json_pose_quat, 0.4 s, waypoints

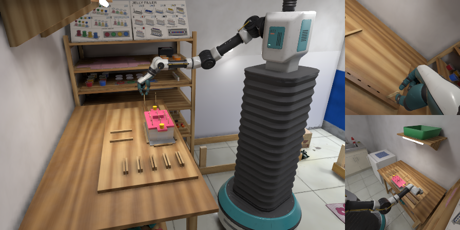R 528 -618 138, 0 0 -100, 91 -42 0, 3, tips 15 33 125, 16 60 126, 6 43 74, -10 40 66, -21 40 60. Base. Camera 1268 723 630, -54 -74 -39, -81 59 -2
{"arm": {"position": [0.528, -0.618, 0.138], "rotation": [0.001, 0.841, 0.540, 0.002], "gripper": 0.003, "thumb": [0.015, 0.033, 0.125], "index": [0.016, 0.060, 0.126], "middle": [0.006, 0.043, 0.074], "ring": [-0.010, 0.040, 0.066], "little": [-0.021, 0.040, 0.060]}, "base": [0.000, 0.000, 0.000]}

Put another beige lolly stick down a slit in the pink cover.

{"arm": {"position": [0.529, -0.617, 0.118], "gripper": 0.001, "thumb": [0.015, 0.041, 0.125], "index": [0.017, 0.051, 0.126], "middle": [0.006, 0.043, 0.075], "ring": [-0.010, 0.040, 0.065], "little": [-0.022, 0.040, 0.059]}, "base": [-0.001, 0.000, -0.001]}
